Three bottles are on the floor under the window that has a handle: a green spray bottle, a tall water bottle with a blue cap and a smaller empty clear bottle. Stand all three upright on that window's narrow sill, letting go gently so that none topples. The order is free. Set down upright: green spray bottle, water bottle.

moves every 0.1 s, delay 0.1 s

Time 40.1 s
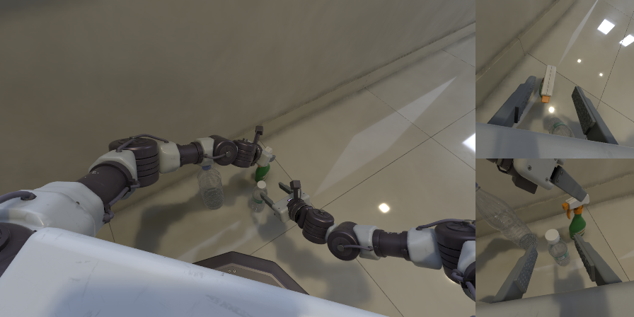C557 R525686341458556572586500551068e600604273 L523685381541575553579500438068e440605319

Re499503500
L500500499
hold
hold
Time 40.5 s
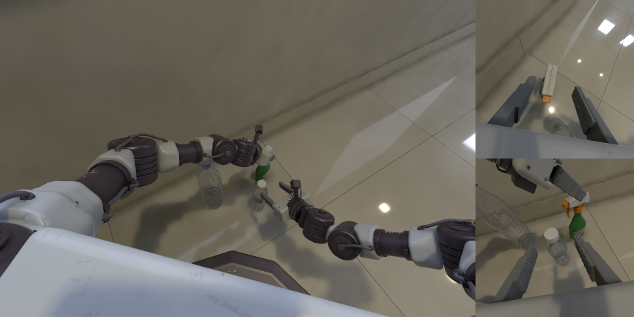C557 R525685341458556572586500551068e601605273 L523685381541575553579500439068e439605320

hold
R497503503 L501503502
R494506507 L502506505
R489509511 L502511509
R486511514500500500487 L501514512500499500479
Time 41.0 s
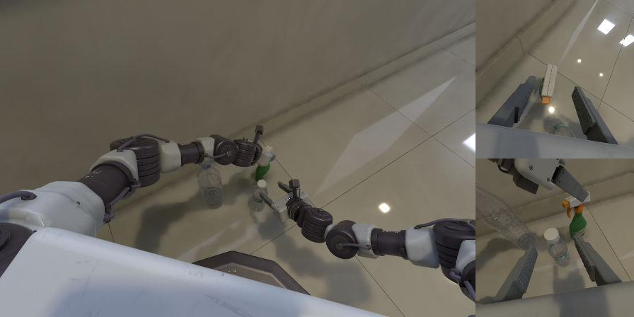C557 R524687343458556571586500551068e599606273 L524686382541575553579500438068e441606319

R485514517 L503517514
R486514518 L505519515
R488513516 L507517514
R491511513 L508514511
